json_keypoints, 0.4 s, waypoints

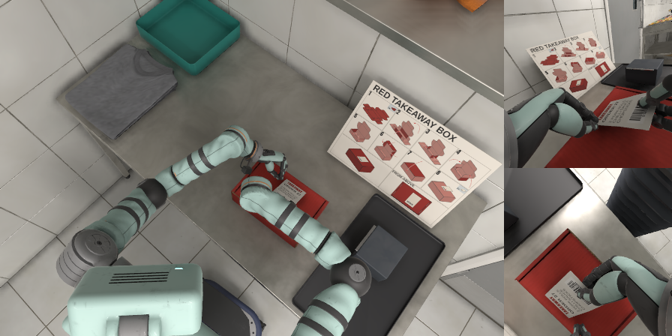R 492 -8 145, 80 -14 -59, -59 -2 -80, 0, tips 13 35 104, 17 44 104, 4 44 104. L 561 41 127, -20 -46 -86, -85 52 -8, 0, tips 11 -35 104, 18 -42 105, 3 -43 105. Base. Camera 154 -128 1185, 33 22 -92, 57 -82 1
{"right": {"points": [396.7, 8.1, 215.8, 498.4, -8.0, 153.5, 486.5, -8.3, 137.4], "thumb": [12.6, 34.7, 104.3], "index": [17.1, 44.4, 104.5], "middle": [3.7, 44.0, 104.5]}, "left": {"points": [585.3, 96.3, 230.5, 552.4, 45.7, 126.3, 569.4, 35.4, 127.8], "thumb": [11.4, -35.4, 104.0], "index": [18.0, -41.7, 105.4], "middle": [3.2, -42.6, 104.8]}, "base": [0.0, 0.0, 0.000]}

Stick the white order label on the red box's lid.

{"right": {"points": [391.8, 6.1, 203.6, 487.7, -9.2, 132.2, 473.8, -9.4, 116.7], "thumb": [12.9, 40.5, 101.8], "index": [17.0, 41.0, 103.2], "middle": [3.8, 41.7, 103.5]}, "left": {"points": [581.1, 42.7, 213.7, 548.4, -7.7, 109.4, 565.4, -18.1, 111.0], "thumb": [12.3, -38.4, 103.2], "index": [18.3, -41.5, 104.9], "middle": [3.2, -41.5, 104.8]}, "base": [-0.1, 0.0, 0.000]}
